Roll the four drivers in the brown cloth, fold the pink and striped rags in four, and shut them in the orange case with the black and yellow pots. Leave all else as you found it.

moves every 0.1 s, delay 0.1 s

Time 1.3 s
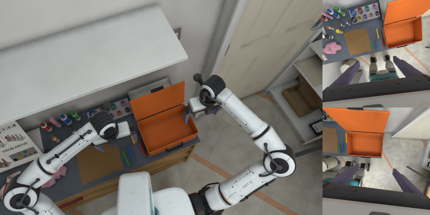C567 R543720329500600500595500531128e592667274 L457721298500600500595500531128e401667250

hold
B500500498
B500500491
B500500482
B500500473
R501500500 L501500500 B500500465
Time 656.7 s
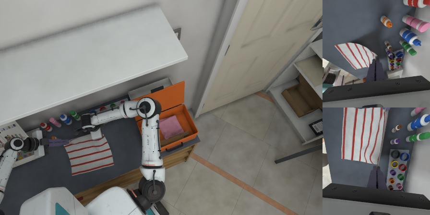C567 R415793335496599513470487594002e488699330 L369793320552581527473485595002e342722228

R497502510 L496502511501500501500
R499501505 L498501506501500501500
hold
hold
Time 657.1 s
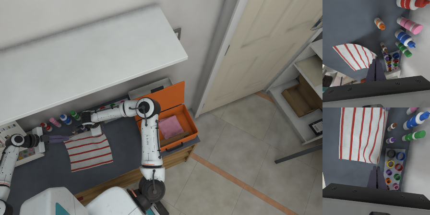C567 R414794340495599515470485594002e487700330 L368794325551581529473483595002e346724232

R500499500
hold
R500500499 L500500499
R502500495500501500500 L501500497
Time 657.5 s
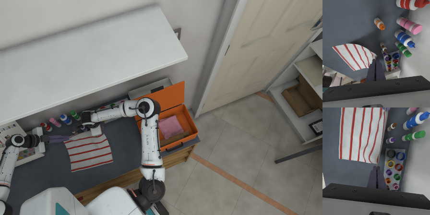C567 R414794340495599515470485594002e487700330 L367794325551581530473482595002e346724232

R503501491500502500500 L502500494501501501500
R505501486500503500500 L503501491502503501500
R505502482500503500500 L504502488502503501500e489494490
R506503481500502500500 L505503486501502500500e489494488
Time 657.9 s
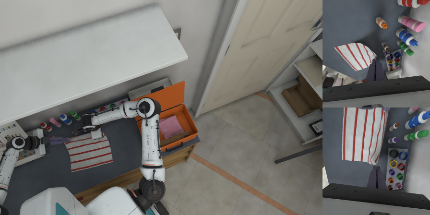C567 R416794335496599515473485595002e488700330 L369794322551581530476480595002e343723229

R506504481500502500500 L505504485501501499500
R505504481e499497499 L504504485501501498500
R505505480e497495498 L503505484501501497500
R505505481e498497499 L503506484501501497500
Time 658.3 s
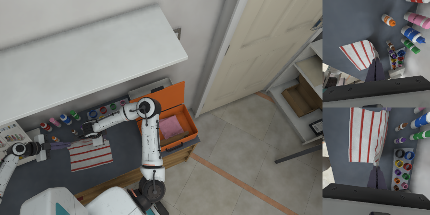C567 R418796326496599515475484596002e488699330 L371796315553579530477479595002e338722223

R505506482 L504507485501500497500
R505508482 L504508485500500497500
R505510482e498508502 L504509485500501497500
R505511483e499514504 L503509485501501498500
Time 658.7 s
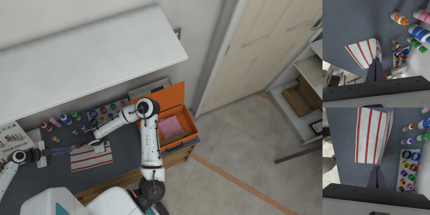C567 R420799318496599515475484596002e487698330 L373799309557576531476479595002e334724217

R505512484e499514504 L504510485501500498500
R504513485e495509502 L504512486501500497500
R504514486 L503514487501501497500
R503515487 L502514488501501497500
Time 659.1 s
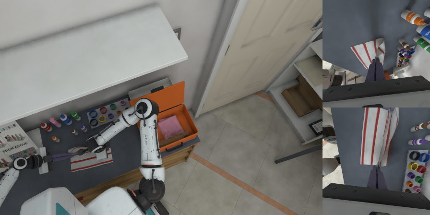C567 R422804311496599515475485596002e485704331 L374804302560574532476478595002e331727211

R504516487 L503515489
R503517488 L502516490500500498500
R503517490 L502516490500500498500
R503518491 L502517491501500498500e499509495
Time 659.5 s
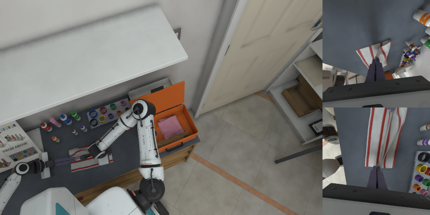C567 R424812306496599515475485596002e482707331 L376810298563571532476479595002e330732207

R503518492 L502517492
R502514494 L501514494
R501509497 L501509497500500500500
R500505499e500506501
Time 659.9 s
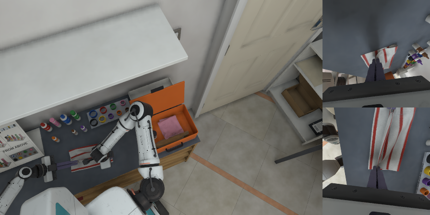C567 R425818303496599515475485596002e479712332 L377817295564570532476478595002e330736205

Re502505501 L500501499
hold
hold
L500500501
